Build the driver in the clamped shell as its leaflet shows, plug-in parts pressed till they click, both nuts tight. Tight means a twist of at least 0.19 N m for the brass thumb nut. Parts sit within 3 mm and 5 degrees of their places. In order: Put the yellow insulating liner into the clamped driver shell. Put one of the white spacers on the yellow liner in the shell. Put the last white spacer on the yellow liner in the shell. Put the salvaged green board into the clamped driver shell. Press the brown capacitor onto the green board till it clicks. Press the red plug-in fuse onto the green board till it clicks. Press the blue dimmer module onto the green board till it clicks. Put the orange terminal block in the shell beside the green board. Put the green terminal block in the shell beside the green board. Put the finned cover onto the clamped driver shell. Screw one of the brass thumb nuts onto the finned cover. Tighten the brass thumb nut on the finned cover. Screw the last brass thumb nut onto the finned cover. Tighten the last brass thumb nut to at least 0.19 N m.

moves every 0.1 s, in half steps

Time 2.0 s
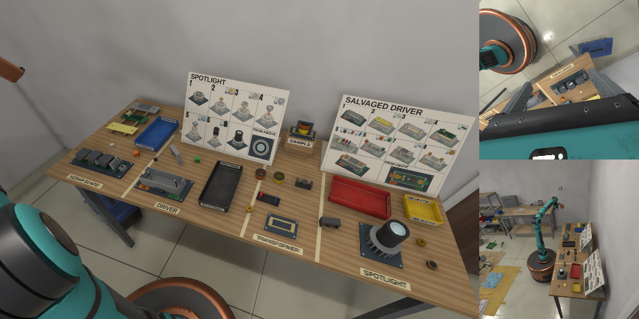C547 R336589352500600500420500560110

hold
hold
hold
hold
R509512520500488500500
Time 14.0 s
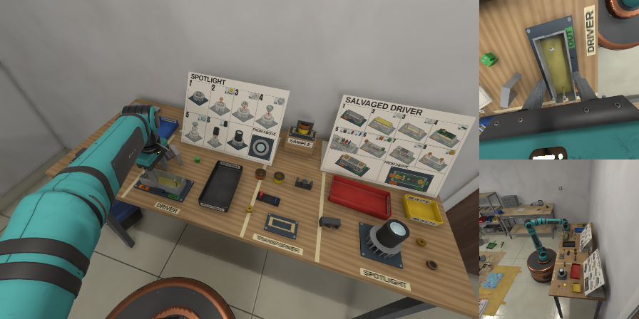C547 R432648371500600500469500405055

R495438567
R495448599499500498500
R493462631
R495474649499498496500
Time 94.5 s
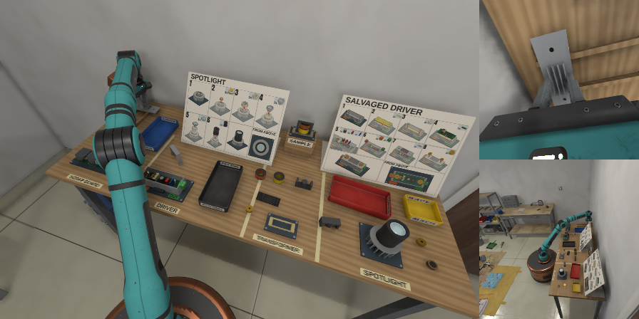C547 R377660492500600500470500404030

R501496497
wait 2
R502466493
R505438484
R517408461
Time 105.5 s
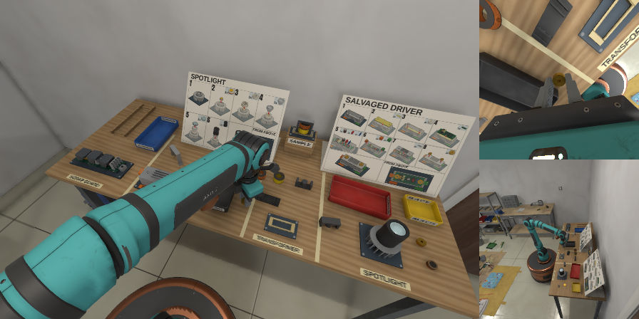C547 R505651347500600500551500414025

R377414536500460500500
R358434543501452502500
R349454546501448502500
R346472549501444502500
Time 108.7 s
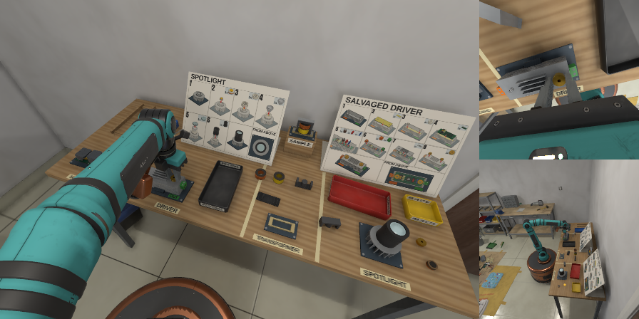C547 R445649366500600500589500454025

R499500498501636502500
R499500498501636502500
R499500498501638502500
R499500498502638499500
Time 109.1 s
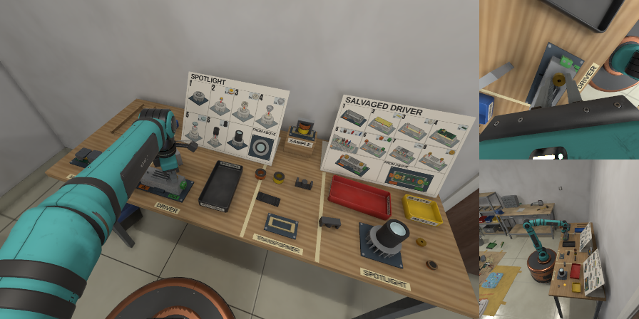C547 R445649366500600499526499404025

R499500498502638499500
R499500498502638499500
R499500496502638499500
R499500496502638499500
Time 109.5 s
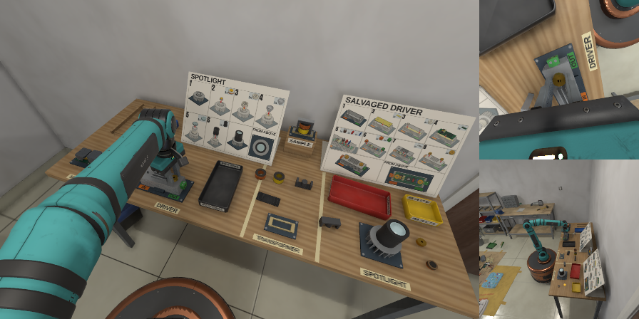C547 R445649366500600500446500416024

R499500496502638499500
R499500496502638499500
R497500497500638500500
R497500497500638500500
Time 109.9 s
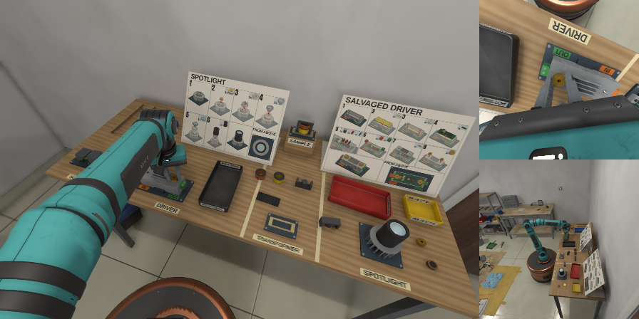C547 R445649366500600500401500484024

R497500497500638500500
R497500497500636500500
R497500497500636500500
R497500497500638500500
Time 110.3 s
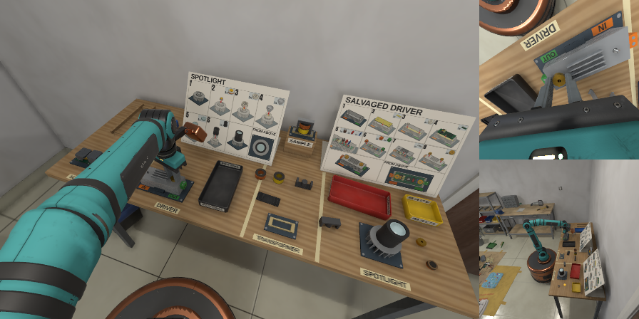C547 R445649366500600500422500562024

R497500497500638500500
R497500497498638501500
R497500499499638503500
R497500499499638503500
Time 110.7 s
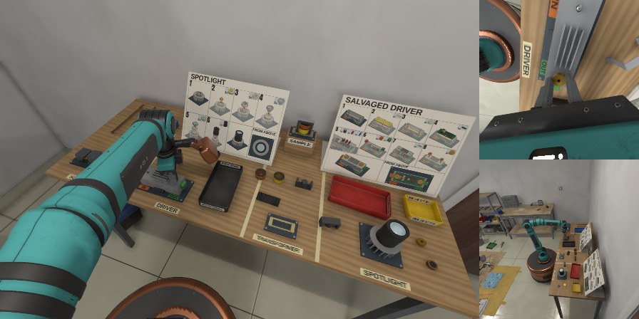C547 R445650366500600500494500600024

R497500499500638500500
R497500499500636500500
R497500499500638500500
R497500499501638502500
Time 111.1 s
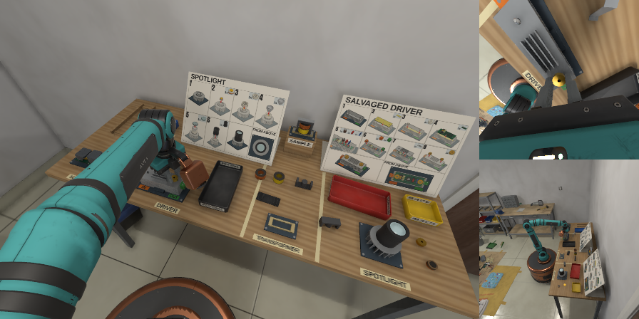C547 R445650366501600500570499572024

R497500499501630502500
R497500499501590502500
R497500499499546503510
R497500499499514503506
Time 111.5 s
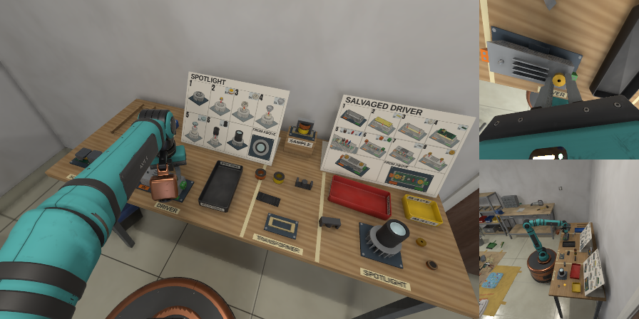C547 R445650366501600500598499519031

hold
hold
R499496498500492500500
R499496498500454500500
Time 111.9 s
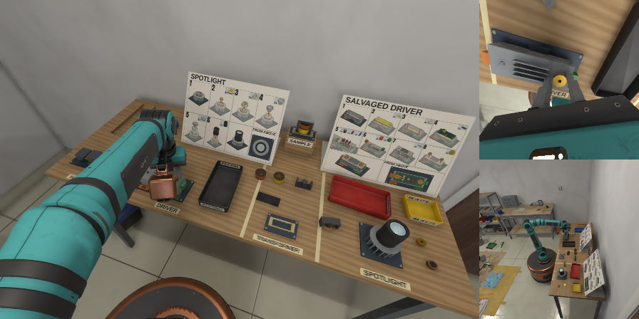C547 R444650366500600500598500519030

R499498498502412499500
R499498498502380499500
R499498498502370499500
R499498498500368500500
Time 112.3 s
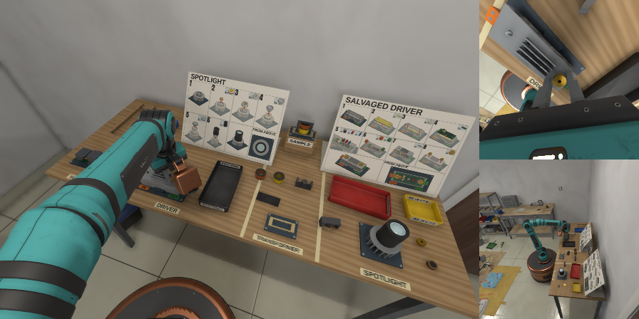C547 R444650366500600500569500572030

R501498497500368500500
R501498497500368500500
R499496496502368499500
R499498498502368499500
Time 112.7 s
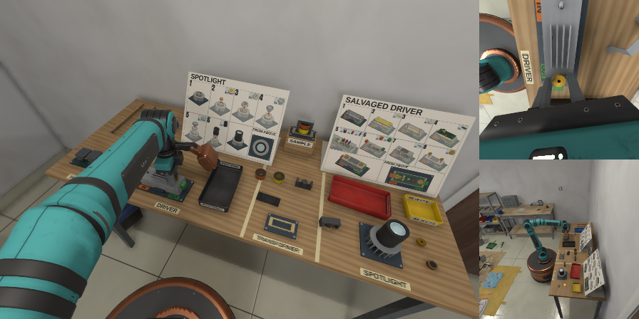C547 R444650366499600499496501600030

R499498498502368499500
R499498498502368499500
R499498498502368499500
R499498498502368499500
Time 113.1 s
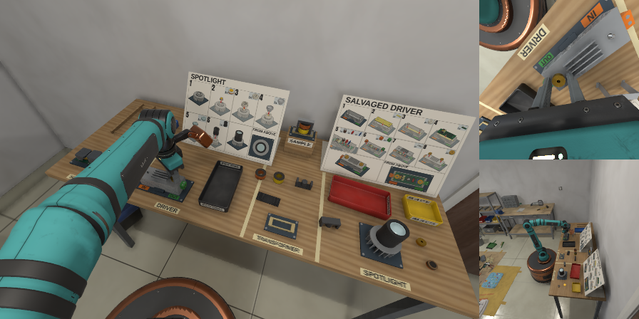C547 R444650366500600500425500566030

R501498497500370500500
R499498498500370500500
R499496498500370500500
R499498498501368502500
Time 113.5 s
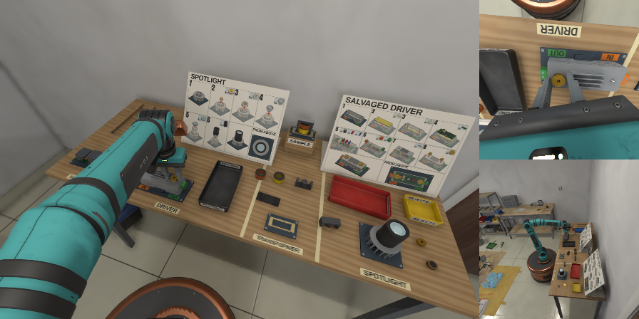C547 R444650366501600500400501491030

R501498497501368502500
R501498497501368502500
R499498498500368500500
R499498498500368500500
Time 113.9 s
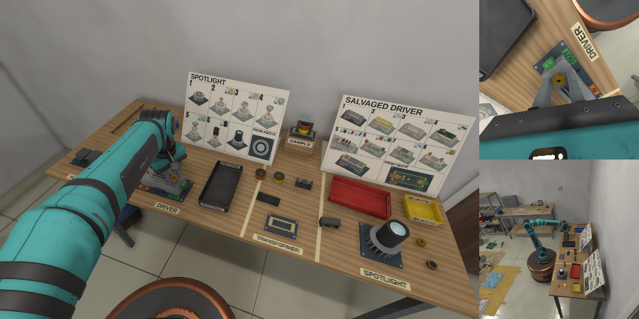C547 R444650366500600500438500422030

R499498498500368500500
R499498498500370500500
R499498498500370500500
R499498498498368501500
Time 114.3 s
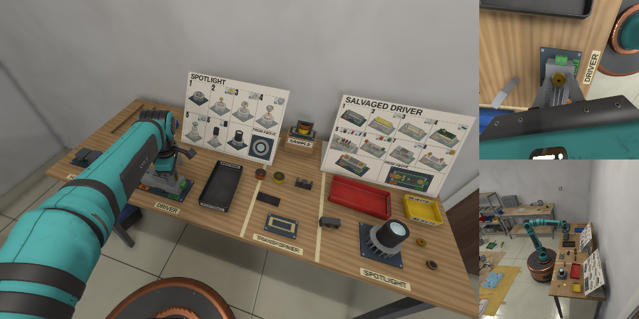C547 R444650366500600501513501401030

R499498498498368501500
R499498498499368498500
R499498498499370498500
R499498498499370498500
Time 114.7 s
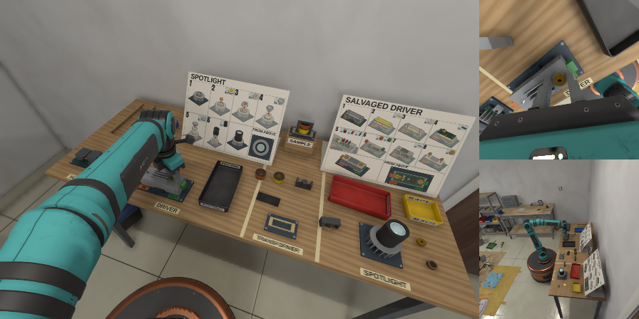C547 R444650366500600501581500441030

R499498498500396500500
R499498498500440500500
R501496497500478500500
hold
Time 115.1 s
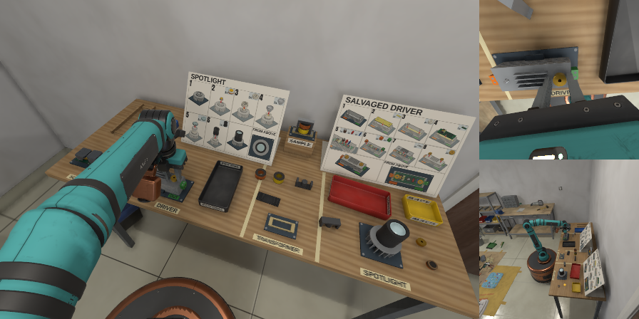C547 R444650366500600500599500484030

hold
R499498498500502500470
hold
hold
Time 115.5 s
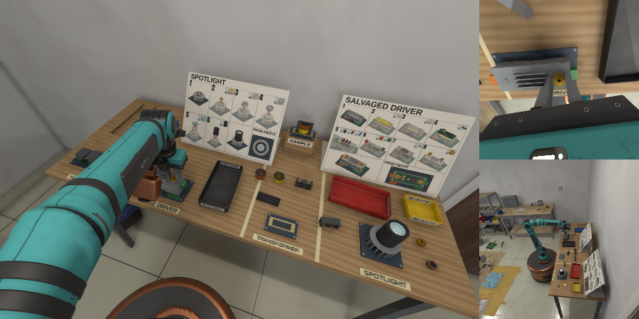C547 R445650366500600500599500484025

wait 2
R497498499500528500500
R497498499500572500500
R497498499500610500500
R497498499500628500500
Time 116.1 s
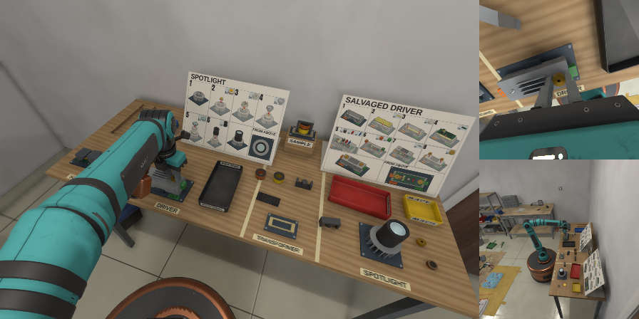C547 R445650366500600500588500452025

R497498499500632500500
R497498499500634500500
R497498499503634501500
R497498499503632501500
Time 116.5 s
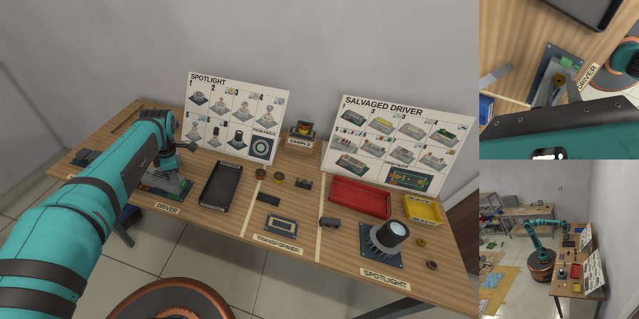C547 R445650366500600499526499403025

R497498499503632501500
R499498498500632500500
R499498498500634500500
R499498498502634499500
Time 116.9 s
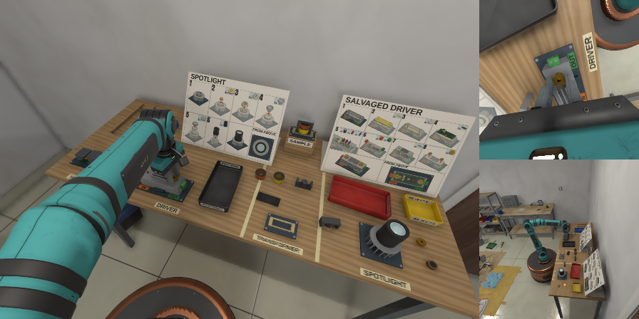C547 R444650366500600499448499414025

R499498498502632499500
R499498496502632499500
R499498496502632499500
R499498496502632499500
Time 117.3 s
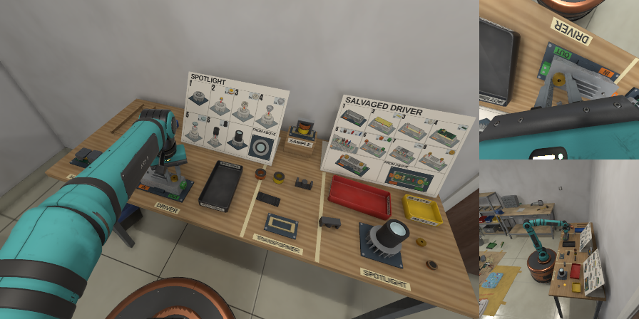C547 R445650366500600500402500478025

R499498496500632500500
R497498497500632500500
R497498497498632501500
R497498497500632500500
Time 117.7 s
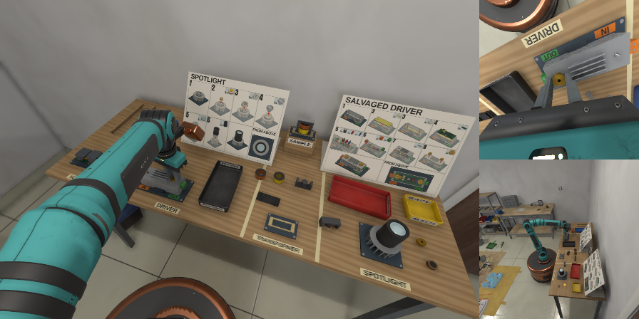C547 R445650366500600501417500555025

R497498497498632501500
R497498497500634500500
R497498497498634501500
R497498497500632500500
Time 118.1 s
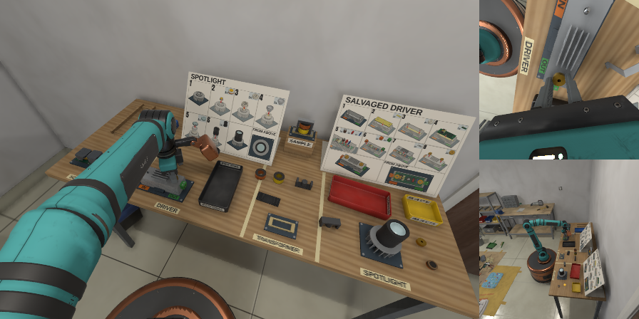C547 R445650366500600501483499599024

R497498497499632503500
R497498499501632502500
R497498499499632503500
R497498499498632501500
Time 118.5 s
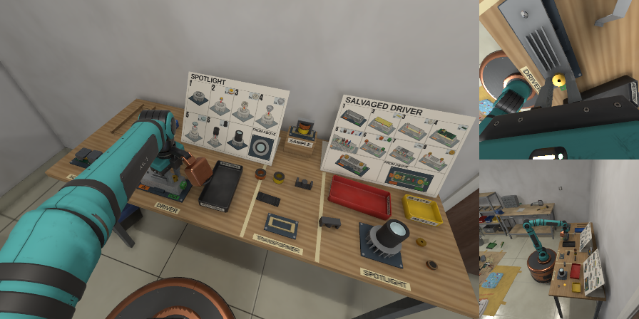C547 R445650366501600501559499580024

R497498499499632503500
R497498499501620502500
R497498499501578502500
R497498499501536502510
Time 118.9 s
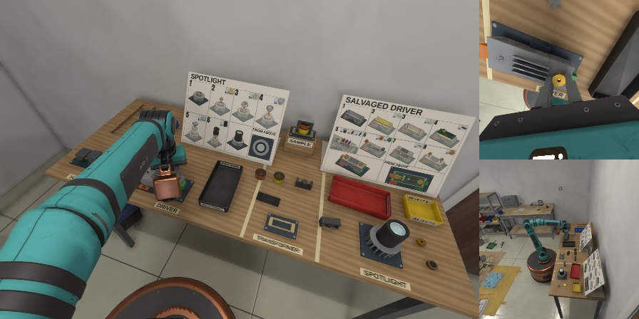C547 R445650366501600500598499522024

R497498499501508502506
hold
R499498498500500500500
R499498498500486500500
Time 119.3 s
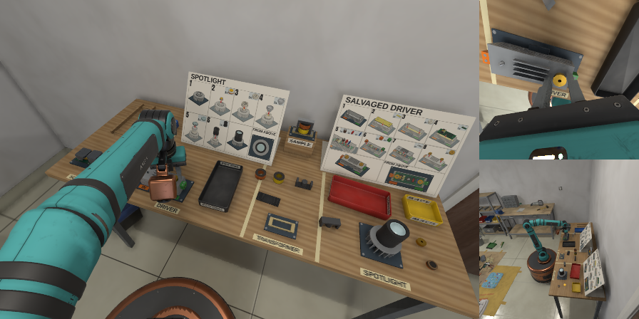C547 R444650366500600500598500518030

R499498498500446500500
R499498498500402500500
R499498498500374500500
R499498498500368500500
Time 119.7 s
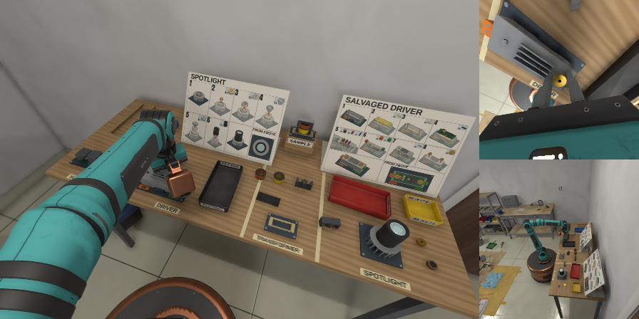C547 R444650366500600500579500561030

R499498498500366500500
R499498498502366499500
R499498498502366499500
R499498498502368499500
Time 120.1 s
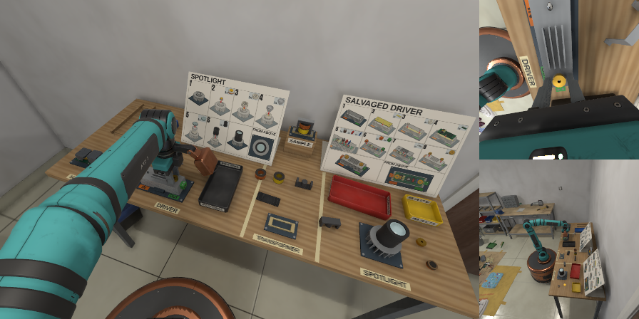C547 R444650366499600500510500600030

R501496497502368499500
R501496497502366499500
R499496498502366499500
R499498498502366499500
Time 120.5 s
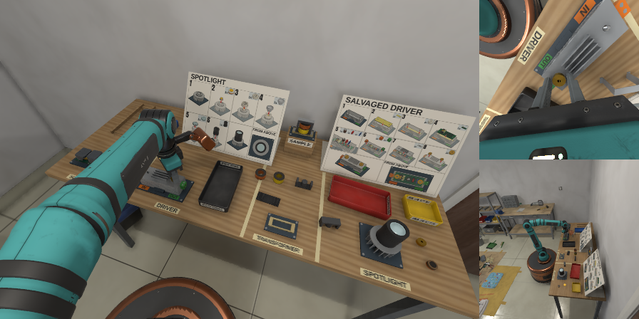C547 R444650366500600500434500575030

R499498498500368500500
R501498497500368500500
R499498498500368500500
R499498498501366502500
